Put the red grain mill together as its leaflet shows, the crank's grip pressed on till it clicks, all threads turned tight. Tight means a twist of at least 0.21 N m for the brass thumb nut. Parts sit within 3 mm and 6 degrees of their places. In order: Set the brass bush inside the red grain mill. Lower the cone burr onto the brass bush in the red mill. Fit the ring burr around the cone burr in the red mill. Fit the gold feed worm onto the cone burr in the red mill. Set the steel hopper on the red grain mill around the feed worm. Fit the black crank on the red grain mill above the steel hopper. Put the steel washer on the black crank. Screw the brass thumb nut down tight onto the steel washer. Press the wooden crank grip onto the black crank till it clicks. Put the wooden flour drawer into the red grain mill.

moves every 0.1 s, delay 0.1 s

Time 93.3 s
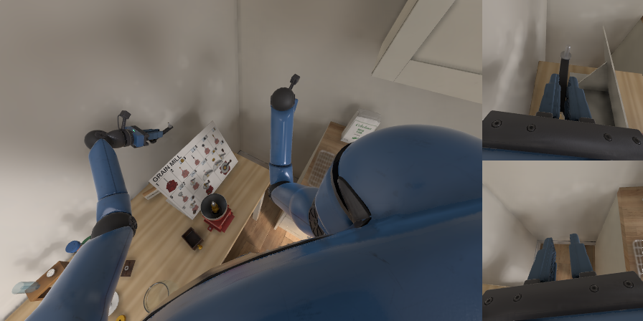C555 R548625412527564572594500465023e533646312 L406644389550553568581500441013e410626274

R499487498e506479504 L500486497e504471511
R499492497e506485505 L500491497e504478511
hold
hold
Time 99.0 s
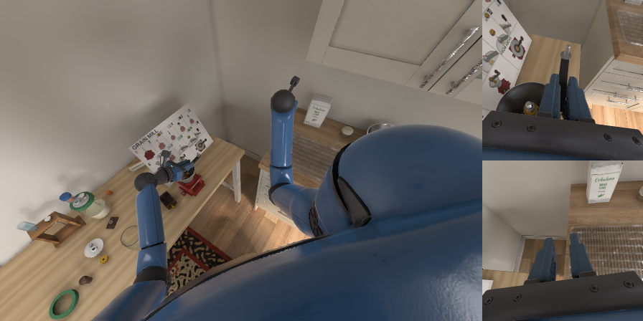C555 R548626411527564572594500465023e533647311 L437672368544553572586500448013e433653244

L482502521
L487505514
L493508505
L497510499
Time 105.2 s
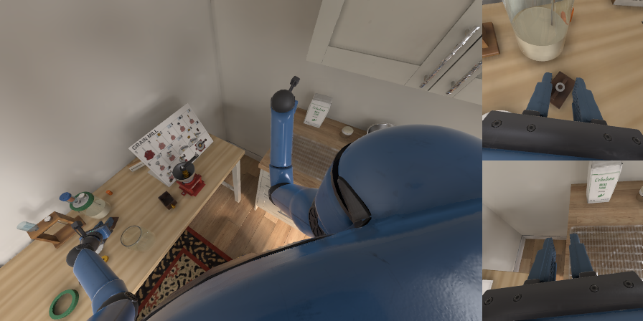C555 R549627411527564572594500465023e533647311 L332718311466564569589500545032e415654228

L495515505
L496512503
L497507501
hold
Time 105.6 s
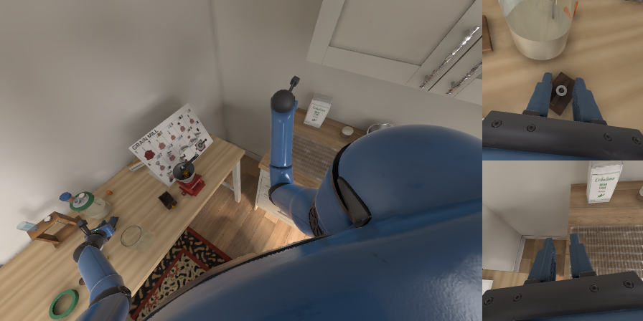C555 R549627411527564572594500465023e534647311 L331723313465564569589500545032e411652231

hold
L499503498499500500468
L499503498
hold
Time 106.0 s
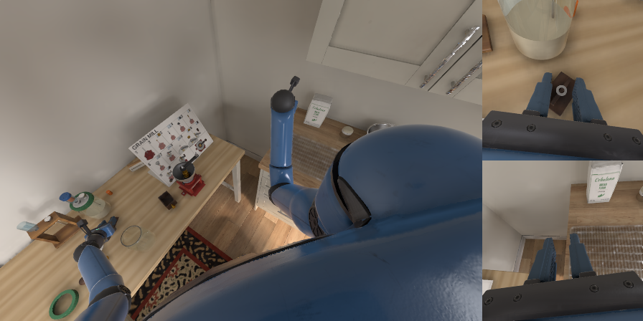C555 R549627411527564572594500465023e533647311 L331723313465564568589501545032e410651232

hold
hold
hold
hold
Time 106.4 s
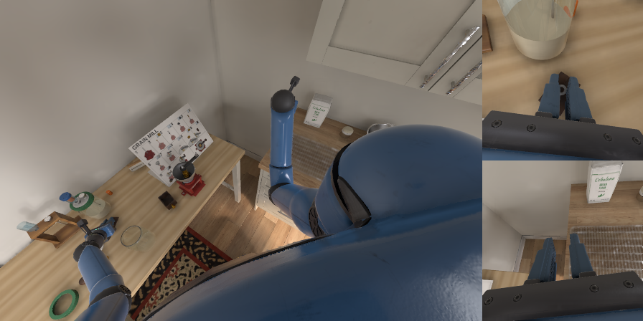C555 R549627411527564572594500465023e534647311 L331723313465564568589501545014e410651232

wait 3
L500491500500501499500
L504478502500503499500
L516469507500507499500
L528466514499511499500
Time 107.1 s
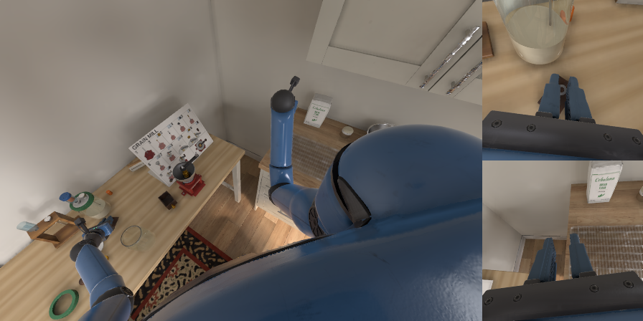C555 R549627411527564572594500465023e534647311 L332718314467565569590500544014e413653230

L537467522499514499500
L543471527500515499500
L546475529501515499500
L548476529501516499500
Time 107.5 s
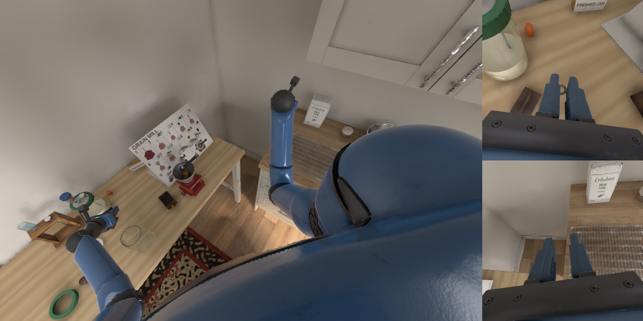C555 R549627411527564572594500465023e533647311 L347703323481566573597500526014e419655229

L549477529502516499500
L549478528502516500500
L551479527501516500500
L552479526501516500500
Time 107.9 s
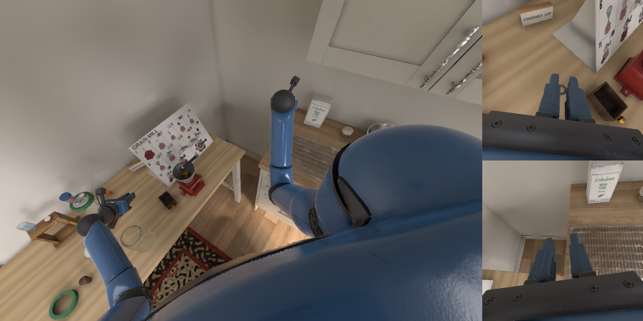C555 R549627411527564572594500465023e534647311 L369692336498565576600499503014e424656231

L552479525502516500500
L552480524501516500500
L553481523501516500500
L553482522501516500500
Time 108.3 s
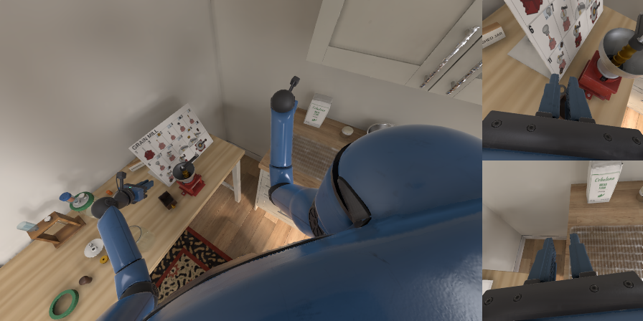C555 R549627411527564572594500465023e533647311 L392683348516564575598500479014e426655235

L551483519500515500500
L547484517500514500500
L536489512500511500500
L524493508500507500500
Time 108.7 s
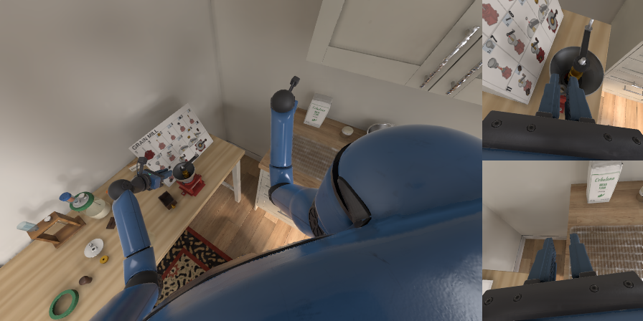C555 R549627411527564572594500465023e533647311 L415675358532564570591501458014e428653242

L511497502
L502499499500501500500
hold
hold
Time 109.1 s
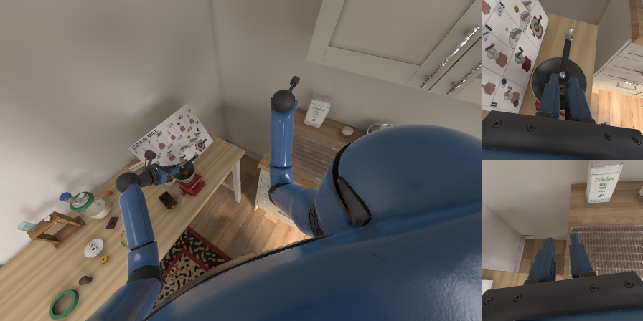C555 R549627411527564572594500465023e533647311 L422673360536565567588501452014e429653244

hold
hold
hold
L499500498
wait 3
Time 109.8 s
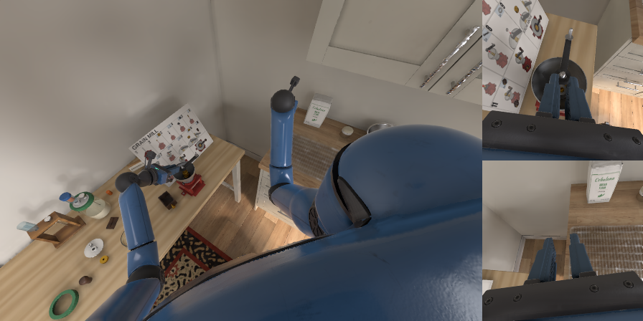C555 R549627411527564572594500465023e533647311 L422673360536565567588501452014e429653244

L505501508
L510502517
L510504516
L506507510
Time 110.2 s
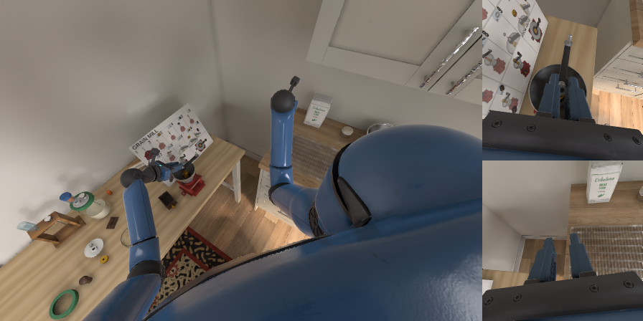C555 R549626411527564572594500465023e534647311 L425674365536565567588501452014e429651247

L503505504
L500501499
hold
hold
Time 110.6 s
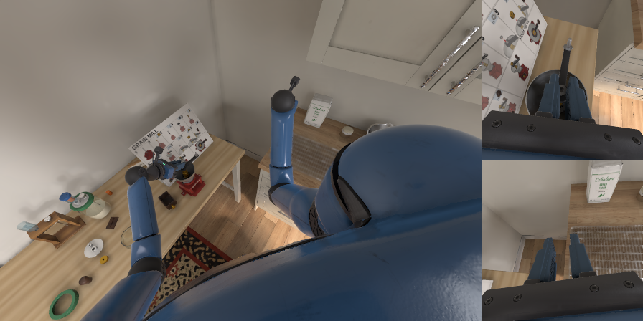C555 R549627411527564572594500465023e533647311 L426675367536565567588501452014e429651249

L499501498
hold
hold
L499502499
L499503498
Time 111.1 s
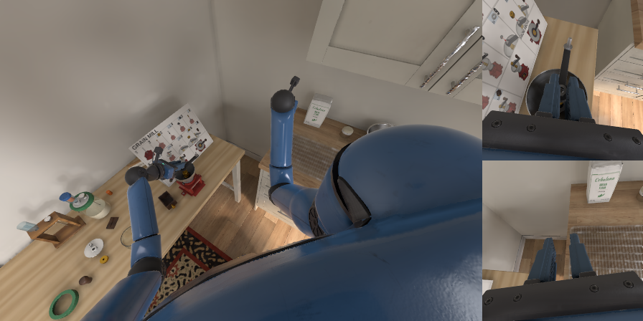C555 R549627411527564572594500465023e533647311 L426675367536565567588501452014e429651249

L499505498
L499506498
L500506498
L500505498
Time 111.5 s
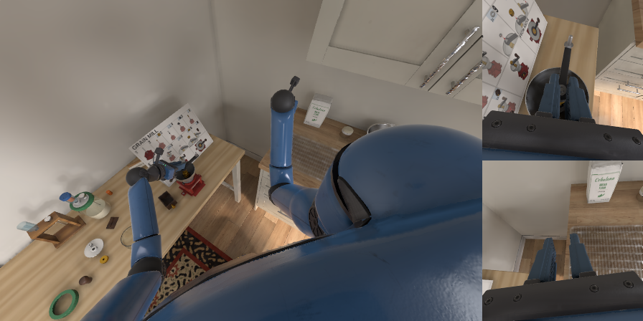C555 R549627411527564572594500465023e533647311 L426677367536565567588501452014e429651249

hold
hold
hold
L499500498500500499510
hold
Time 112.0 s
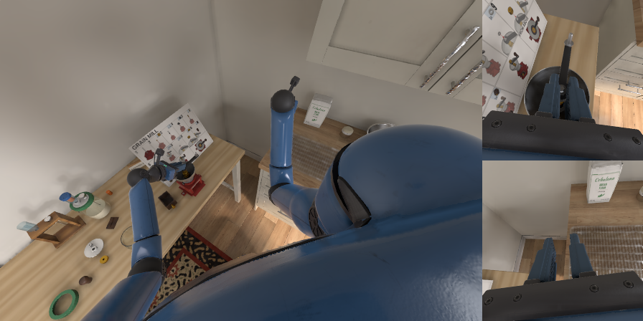C555 R549627411527564572594500465023e533647311 L426678367536565567588501452014e429651249

L498501498500500500500
hold
hold
hold
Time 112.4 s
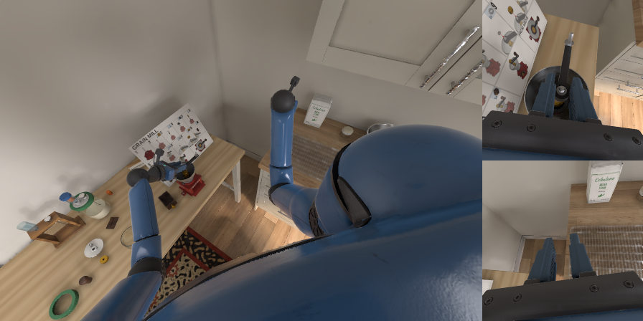C555 R549627411527564572594500465023e533647311 L426678367537565567588500452024e429651249

L497496494
L493488486
L488482478500499500500
L483478473499498499500
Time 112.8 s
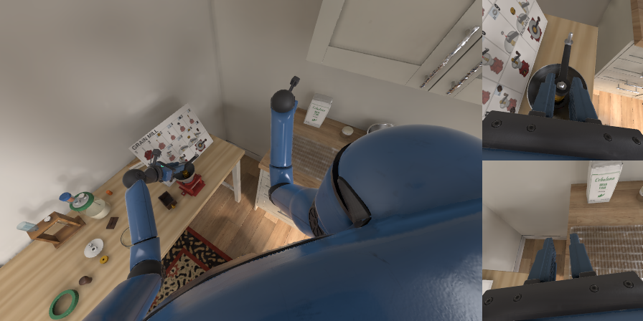C555 R549627411527564572594500465023e533647310 L424675364536565567588501452024e429651247

L474482469497495499525
L463492465495491500500
L453503463492488501500
L448511464490486502500
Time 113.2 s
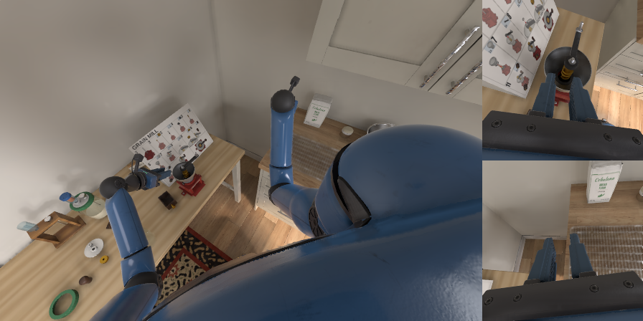C555 R549627411527564572594500465023e533647311 L411669350529568567592498461024e428654241

L447516464490485503500
L448519462489485503500
L449520460489485502500
L450521459489484502500
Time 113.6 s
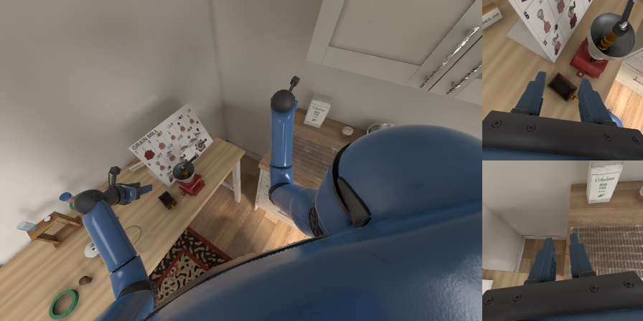C555 R549627411527564572594500465023e534647311 L389675334513579560599497483049e425655235

L452523458488484502500
L454524456487485501500
L456524455487485500500
L459524454487484500500
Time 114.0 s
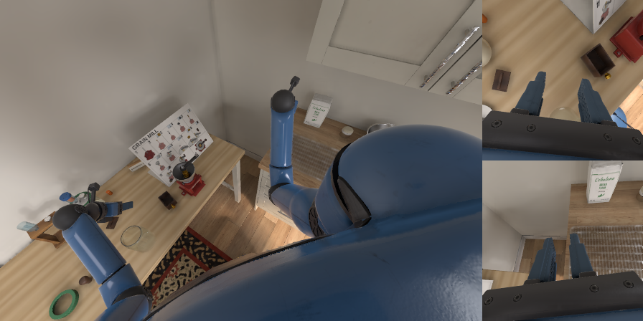C555 R549627411527564572594500465023e533647311 L369684316499589546600498507049e423655232

L461526452487484500500
L464528450487485499500
L467529450487486497500
L471531450486486496500
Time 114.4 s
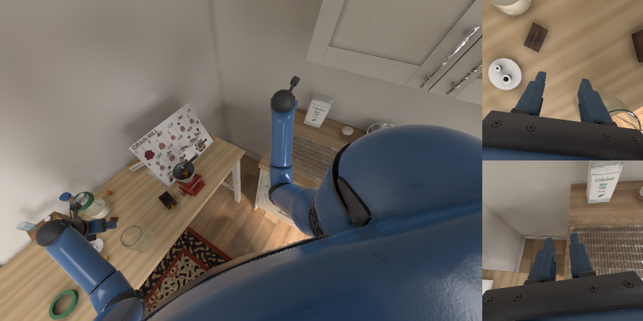C555 R549627411527564572594500465023e533647311 L353695295492596527595500530049e419655229

L475534451486486496500
L481536455486488495500
L487533464488491495500
L493526476492494495500
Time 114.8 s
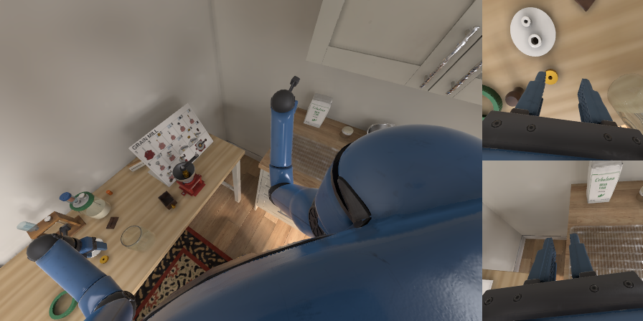C555 R549627411527564572594500465023e534647311 L343710275496600506588500548049e414653228

L498517486496496497500
L499508494498498499500
hold
hold
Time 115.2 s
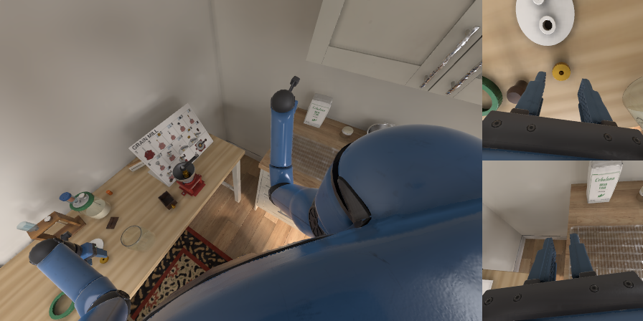C555 R549627411527564572594500465023e534647311 L342716270500600500585500552049e410652229

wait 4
L499502499
hold
hold
L498510498
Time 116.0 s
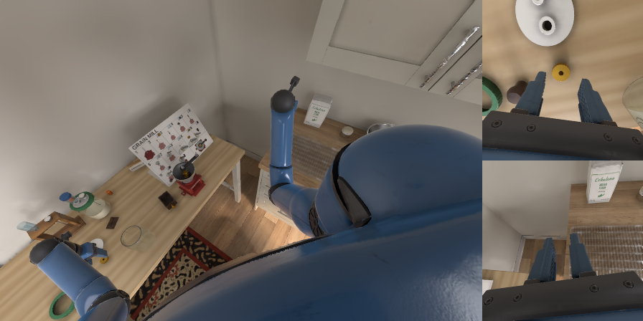C555 R549627411527564572594500465023e533647311 L342716271500600500585500552049e410652229

L497520498500501500500
L498524498
L499522498
L499518499
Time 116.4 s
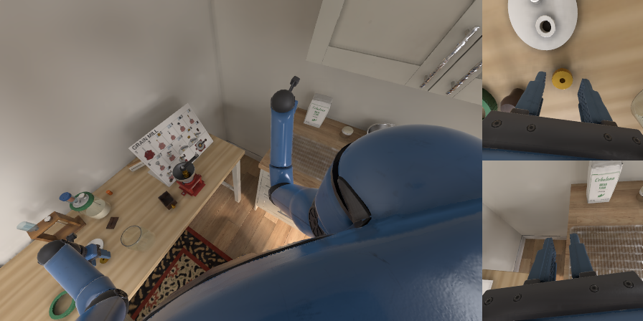C555 R549627411527564572594500465023e534647311 L342723270500600500586500551049e409651229

L499513499
L499507499
hold
hold
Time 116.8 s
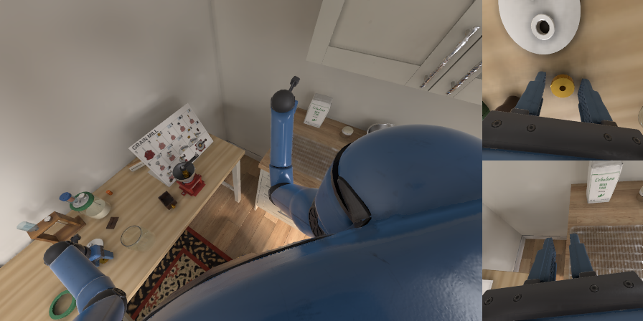C555 R549627411527564572594500465023e533647311 L342727270500600500586500551049e408651230

L499502499500500500460
L499502499500500500460
L499501499501500500460
hold
L500502499500500499465
hold
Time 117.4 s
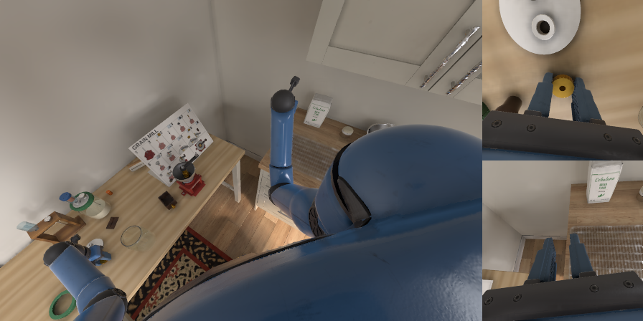C555 R549627411527564572594500465023e534647311 L342727270500600500586500551030e408651230

L499502499500500500500
hold
hold
hold
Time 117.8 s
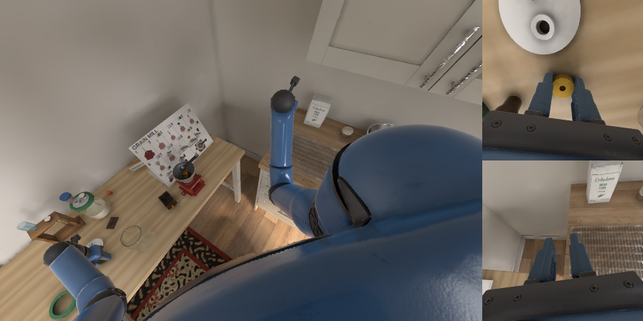C555 R549627411527564572594500465023e533647311 L342728270500600500586500552030e408651230

hold
L499489499
L500476501499501500500
L503467509498503500500
L508464520497506501500
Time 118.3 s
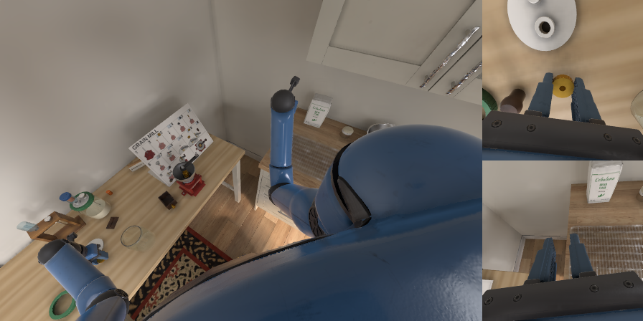C555 R549627411527564572594500465023e534647311 L342720271500600499586501550030e410652229

L514466533498509501500
L520472543500510501500
L523476549502511501500
L525478550503511500500
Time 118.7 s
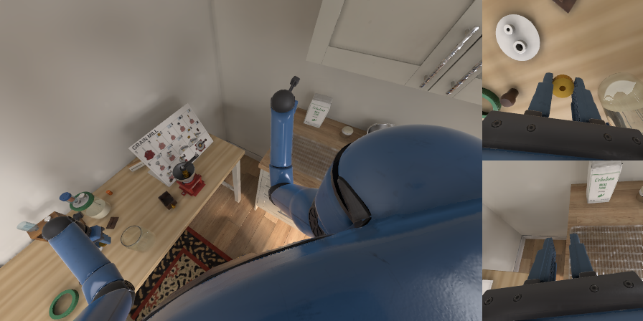C555 R549627411527564572594500465023e533647311 L349706287497600497592504538030e411651234

L528480549503511500500
L530481548503512500500
L533482546503512499500
L535483545503511499500
